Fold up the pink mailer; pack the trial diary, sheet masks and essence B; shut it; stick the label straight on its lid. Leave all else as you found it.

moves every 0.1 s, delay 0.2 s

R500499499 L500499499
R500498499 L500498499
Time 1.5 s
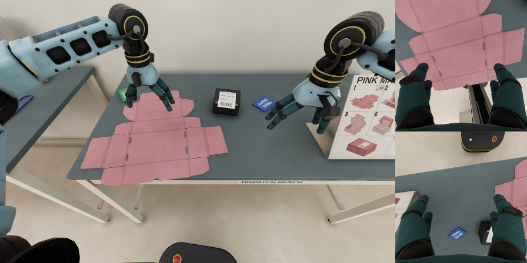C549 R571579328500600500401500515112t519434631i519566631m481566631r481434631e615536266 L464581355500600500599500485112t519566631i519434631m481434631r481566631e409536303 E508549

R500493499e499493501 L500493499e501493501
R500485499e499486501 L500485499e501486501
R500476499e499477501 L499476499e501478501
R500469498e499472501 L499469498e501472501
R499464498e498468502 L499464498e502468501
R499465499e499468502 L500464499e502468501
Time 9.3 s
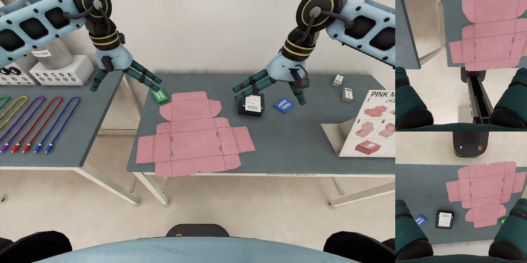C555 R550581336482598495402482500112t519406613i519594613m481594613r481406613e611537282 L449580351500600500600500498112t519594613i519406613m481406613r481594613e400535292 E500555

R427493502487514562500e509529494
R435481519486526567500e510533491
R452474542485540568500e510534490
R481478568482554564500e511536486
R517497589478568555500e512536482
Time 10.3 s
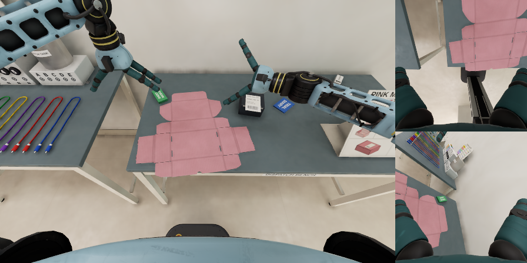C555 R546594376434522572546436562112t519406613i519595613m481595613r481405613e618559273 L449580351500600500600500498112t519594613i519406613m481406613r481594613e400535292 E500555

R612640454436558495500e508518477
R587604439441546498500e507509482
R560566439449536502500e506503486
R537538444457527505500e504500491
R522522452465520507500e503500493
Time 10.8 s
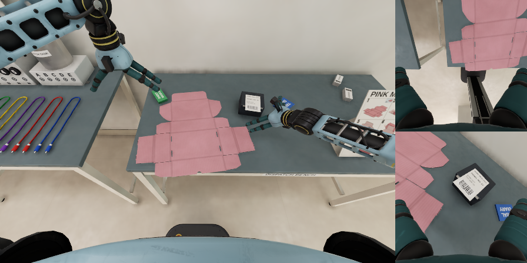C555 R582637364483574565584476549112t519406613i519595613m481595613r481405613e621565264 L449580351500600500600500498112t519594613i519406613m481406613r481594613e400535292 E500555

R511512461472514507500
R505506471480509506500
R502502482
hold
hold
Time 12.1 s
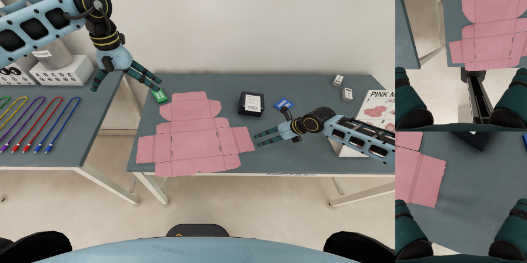C555 R588644348485592537593501536112t519406613i519595613m481595613r481405613e622564261 L449580351500600500600500498112t519594613i519406613m481406613r481594613e400535292 E500555

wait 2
L502501499500500499500
L512505498499498495500
L532513496497495487500
L557521492493491477500e508515509
L585527487488485466500e512524513
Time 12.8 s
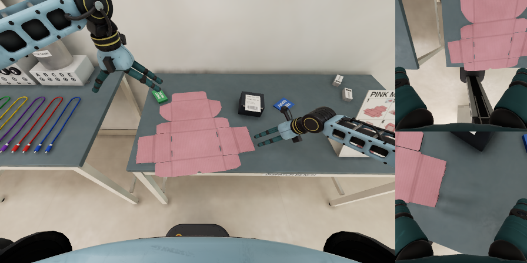C555 R588644348485592537593501536112t519406613i519595613m481595613r481405613e622564261 L454582350507600498600493501112t519594613i519406613m481406613r481594613e401536293 E500555

L609526481480477455500e515532515
L627518476470467447500e518540516
L637504475457456441500e520547514
L635489481441447439500e523557511
L623478495425439440500e525563507
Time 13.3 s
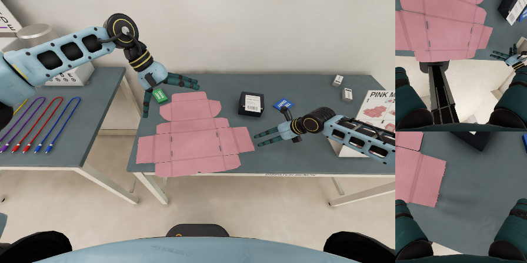C555 R588644348485592537593501536112t519406613i519595613m481595613r481405613e622564261 L493590343558580483579451537112t519595613i519406613m481406613r481594613e406547298 E500555

L602478515409435444500e528569501
L576493535396434449500e529572494
L550520547387435455500
L528555547381438461500
L512588534381443468500
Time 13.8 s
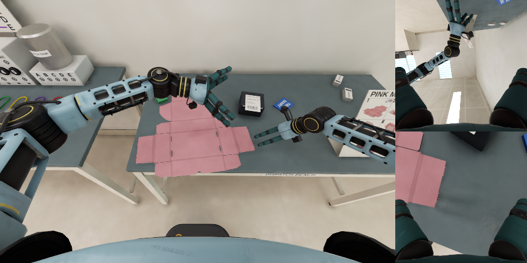C555 R588644348485592537593501535112t519406613i519595613m481595613r481405613e622564261 L534583348599507508491519598112t519595613i519406613m481406613r481594613e417571299 E500555

L503612512385449474500
L500622486393455481500
L500617464404462487500
L501602450418470492500
L501579447436478496500
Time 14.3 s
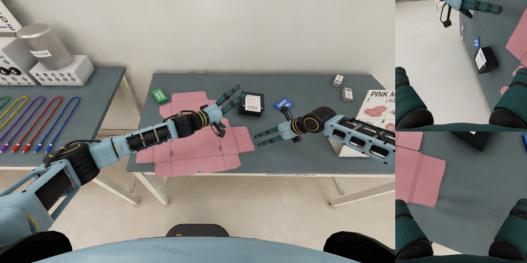C555 R588644348485592537593501536112t519406613i519595613m481595613r481405613e622564261 L537620355580529553482595475112t519595613i519406613m481406613r481594613e426594289 E500555

L501554456455485499500
L500531471473491500500
L500514485
hold
hold
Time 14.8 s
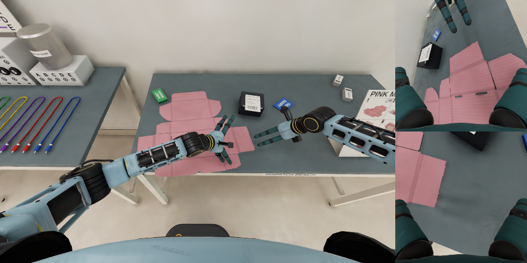C555 R588644348485592537593501536112t519406613i519595613m481595613r481405613e622564262 L537643340570557542496562422112t519595613i519406613m481406613r481594613e430601282 E500555

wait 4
L498499498
L498498498
hold
hold
hold
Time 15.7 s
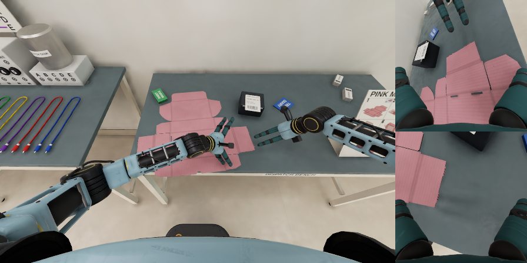C555 R588644348485592537593501536112t519406613i519595613m481595613r481405613e622564262 L537643339570558541496561421112t519594613i519406613m481406613r481594613e430601282 E500555

R485483498493499511500t500508506i500492506m500492506r500508506 L484495502492496508500t500492506i500508506m500508506r500492506
R470465497486498523500t500513509i500486509m500486509r500514509 L468490505485491515500t500487509i500513509m500513509r500487509
R456450497480497533500t500512507 L455486507478486522500t500488507i500513508m500513508r500487508
R450443496478496538500t500511506i500490505m500490505r500510505 L449485508475484525500t500489506i500512508m500512508r500488508
R447440496477495540500t500510506i500490506m500490506r500510506 L447484508474483526500t500490506i500511507m500511507r500489507
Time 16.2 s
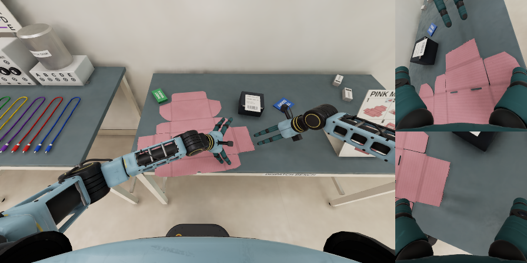C555 R583639347474592529592515535112t519415620i519586619m481586619r481414620e621563263 L531642341563567539495554416112t519585620i519414619m481414619r481587619e428598285 E500555

R447441496477495541500t500513508i500489507m500489507r500511507 L447484508474483527500t500488508i500511507m500511507r500489507
R447448496477495541500t500511507i500488507m500488507r500512507 L447485509474483527500t500489507i500514507m500514507r500486507
R450463496478495539500t500511505i500488506m500488506r500512506 L447488509474484527500t500488505i500513505m500513505r500487505
R461496497484496530500t500511503i500489504m500489504r500511504 L449498509474484526500t500488502i500512503m500512503r500488503
R474527497490497520500t500511501i500490502m500490502r500510502 L453512508476485524500t500493501i500508502m500508502r500491502
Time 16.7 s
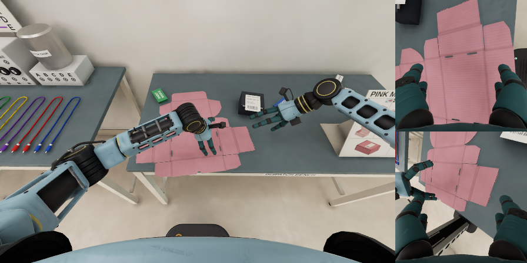C555 R561616346426568500565571526112t519433630i519569629m481569629r481431629e616566271 L509637345524595520503520402112t519567630i519433630m481432630r481568630e430589293 E500555

R487535497495499510500t500512500i500486501m500486501r500514501 L465532505483489518500t500495500i500506501m500506501r500494501
Rt500506501i500487503m500487503r500513503 L479546502490493511500t500495501i500510502m500510502r500490502
R497511498t500502500i500497500m500497500r500503500 L490540499t500499500i500501500m500501500r500499500
Rt500501500i500499500m500499500r500501500 L495525498t500494501i500510502m500510502r500490502
R498500499500500500500t500513501i500483501m500483501r500517501 L497510498500500501500t500501499i500498499m500498499r500502499
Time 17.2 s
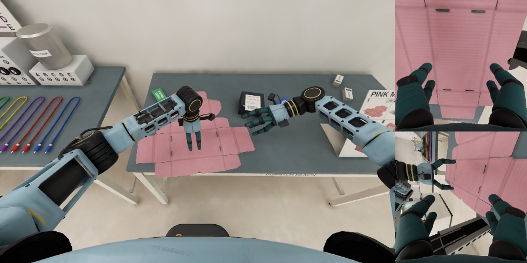C555 R555624345416553493551584520090t519446632i519553633m481553633r481447633e611574275 L496648346501600500515500401096t519557632i519444632m481444632r481556632e438587295 E500555

Rt500502499i500499499m500499499r500501499
R499499499t500507500i500488500m500488500r500512500 L499501499
Rt500494499i500506498m500506498r500494498
hold
R498501500i500507499m500507499r500493499 L499501499r500501500
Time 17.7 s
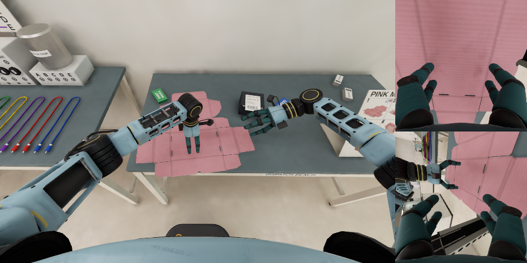C555 R555624345416553492551584520076t519453632i519546632m481546632r481454632e610574276 L496651346500600500515500401098t519558631i519443631m481443631r481557631e439588295 E500555

R494510506 L499512500
R490518513 L499525500
R490518513 L499530500
L499528500
L499518499
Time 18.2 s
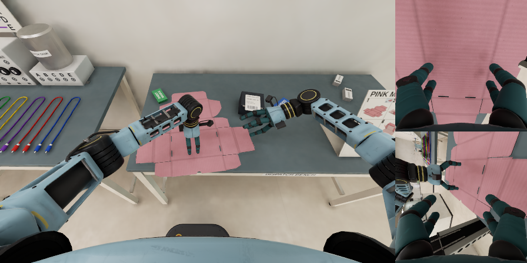C555 R553628348415553492551584520088t519448631i519552631m481552631r481448631e606577279 L496655347500600500515500401099t519558631i519442631m481442631r481558631e441589295 E500555

L500509495
L502504480500503499500
L505504464500505499500e481510492
L507504450500507500500
L508504442500508500500t500501501
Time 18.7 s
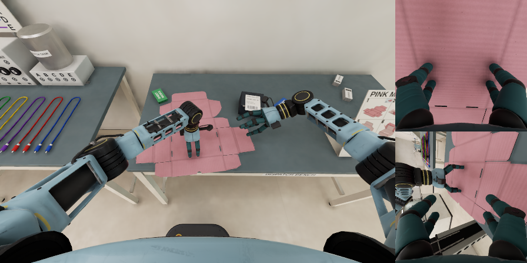C555 R552630349415553492551584520088t519448631i519552631m481552631r481448631e605577280 L496660345500600500513500401101t519558631i519441631m481441631r481557631e440591293 E500555

L509504437500508500500r500502500
L509504439500508500500i500502501m500502501
L506504454500506500500r500502500
L503504472i500502501m500502501r500502500
Li500503501
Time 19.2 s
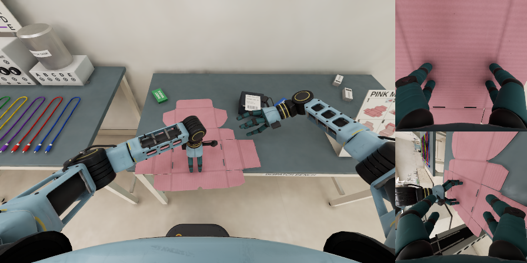C555 R552630349416553492551584520088t519448631i519552631m481552631r481448631e605577280 L500660323500600500503500400101t519558632i519441631m481441631r481557631e432596288 E500555

Lm500503501r500501500
Lt500497501i500508502m500508502r500494501
Lt500493501i500514502m500514502r500488502
L499504496501500500500t500493501r500488502
R500501498 L499504496506500500500
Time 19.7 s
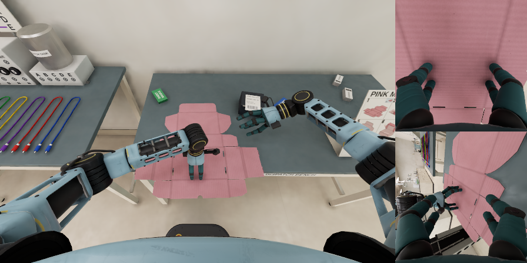C555 R552630349416553492551584520088t519448631i519552631m481552631r481448631e605577280 L500660320500600500502500400100t519558632i519441631m481441631r481556632e432596287 E500555

R500504499 L498504496511500500500i500507501m500507501r500494501
R500506499500501500500 L498504496516500500500t500498500i500501500m500501500r500498500
R500506499 L498503496518500500500t500499500i500498500m500498500r500499500
R500506498 L498503496519500500500t500501500i500497500m500497500r500501500
R500507498 L498503496518500500500i500496500m500496500r500502500
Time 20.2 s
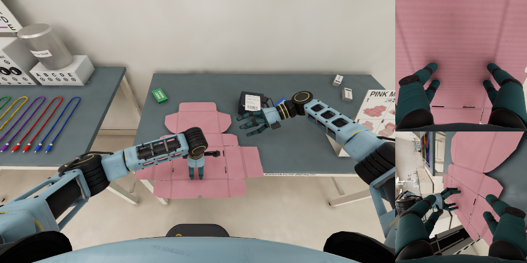C555 R552631349415553493551584520088t519448631i519552631m481552631r481448631e605578281 L500659320500599510501510401089t519555632i519450632m481449632r481553632e429597286 E500555

R497516501 L499504497514500500500i500496500
R495526504e482508511 Lt500501500m500496500r500503500
R491534507e473511516 Li500497499m500496499
R488536508 Lt500502499
R479527506
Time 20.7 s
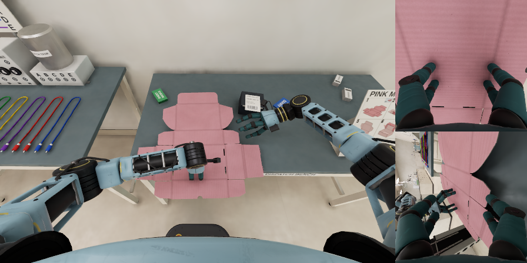C555 R552638350415553493551584520088t519448631i519552631m481552631r481448631e601580283 L501658319501596528502528404093t518555632i519446632m481447632r481553632e426599284 E500555

R470515502 Lt500502500
R465500499 L498505500t501500500i500502500m500501500r500500499
R463491496 Lm500501500
R463491497
R462496498 Lt500502500i500498500m500498500r500504500
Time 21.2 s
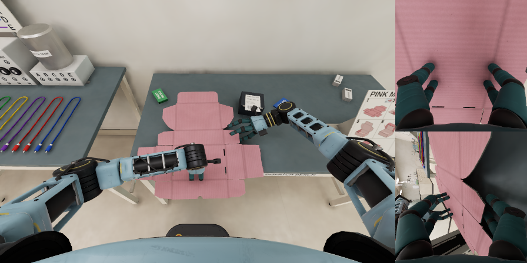C555 R543644351415553493551584520088t519448631i519552631m481552631r481448631e595583285 L501659319501596528501528404094t519556631i519445632m481446631r481553632e426599284 E500555

R461505500
R463511501501500501500
R472511499505499501500m500498500 L499505501497500500500m500498500
R483507498509498502500 L499505502493500500500
R493503495513497502500e509502493 L499506503490500500500
